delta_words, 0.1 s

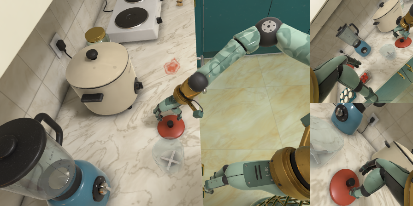R -63 637 404, -4 100 1, -99 -4 10, 50, tips 13 7 105, 18 70 105, 4 69 105. L 78 423 108, 0 100 0, 100 0 -8, 81, tips 13 10 103, 18 -89 104, 3 -89 105. Camera 702, -14 79 59, 98 18 0

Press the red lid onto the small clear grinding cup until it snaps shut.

R down 3 tipaway 0 close 9t500510500i500492500m500497500 L right 0 tipaway 0
